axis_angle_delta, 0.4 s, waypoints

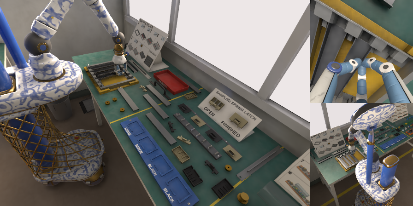R 471 9 25, -2 3 -100, 0 -100 -3, 0, tips 0 -8 146, 6 4 145, -5 4 146. Base. Camera 89 -990 677, 43 62 -66, 85 -53 6

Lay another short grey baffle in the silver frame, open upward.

position: -0.1 0.1 -0.8; rotation: 0.40 -0.22 0.89 0.1; gripper: 1.5; thumb: 0.0 1.7 -1.0; index: -2.2 -1.3 -1.7; middle: 2.1 -1.4 -1.8
base: 0.0 0.0 0.0
